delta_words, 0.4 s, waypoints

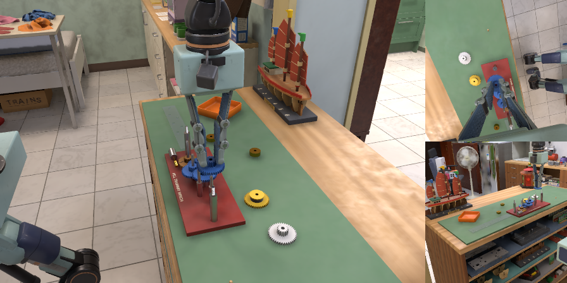R -11 320 502, -1 100 0, -97 -1 -26, 16. Base. Camera 465, -1 51 86, 100 2 0

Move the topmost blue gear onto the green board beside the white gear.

R right 45 down 6 near 67 tipaway 0 close 7 B500500500
